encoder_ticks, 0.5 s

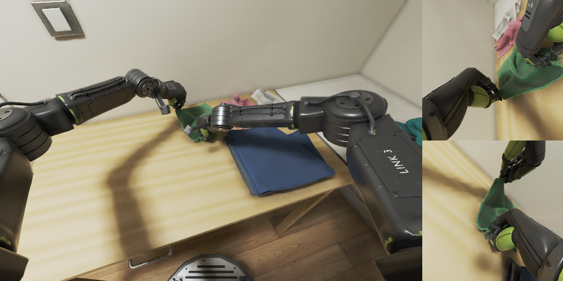R joints 88 13 -113 79 54 -42 65, 580 30 815, 4 2 -100, 91 42 5, 0, tips 17 46 119, 20 60 125, 4 58 124, -12 57 121, -28 59 109. L joints 84 32 -91 70 78 -36 -16, 681 139 900, 35 11 -93, -60 79 -13, 0, tips 16 -40 125, 22 -54 126, 3 -48 126, -13 -47 122, -28 -49 109. Torso joints 379. Base. Head 0 49. Camera 101 1 1345, 66 0 -75, 0 -100 0
3050,2193,766,2945,2661,1575,2786,0,17,46,119,20,60,125,4,58,124,-12,57,121,-28,59,109,3002,2416,1007,2845,2934,1642,1870,0,16,-40,125,22,-54,126,3,-48,126,-13,-47,122,-28,-49,109,379,0,0,2048,2049,2603

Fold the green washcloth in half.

3046,2188,764,2931,2672,1578,2774,0,19,67,109,20,41,117,4,50,121,-12,53,121,-28,55,109,3001,2415,1008,2843,2936,1642,1868,0,20,-78,104,19,-33,115,5,-37,119,-13,-48,122,-28,-49,109,379,0,0,2048,2048,2603
